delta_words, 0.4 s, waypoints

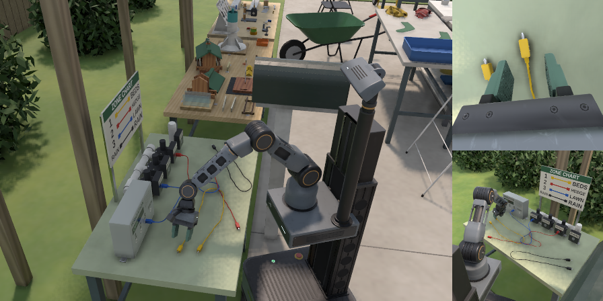R -154 1191 1162, -15 89 -43, -94 0 33, 47. Base. Camera 2061, 1 56 83, 100 -2 0

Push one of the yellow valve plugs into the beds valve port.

R left 2 down 31 near 17 tipaway 0 close 24 B500500500
